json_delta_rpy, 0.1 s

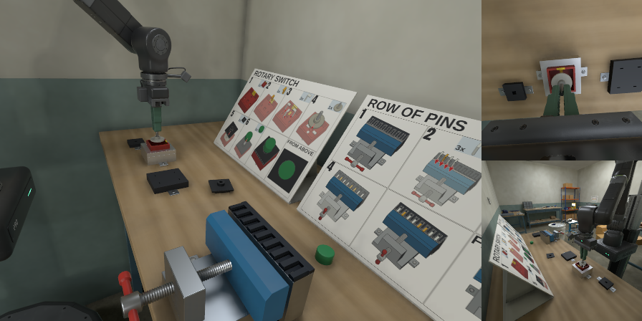R 487 126 101, 0 0 -100, 9 -100 0, 6. Camera 372 -630 351, 43 80 -42, 90 -44 8

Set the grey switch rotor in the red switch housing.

{"arm": {"position": {"x": 0.2, "y": -0.3, "z": -3.8}, "grip": 0.00}}
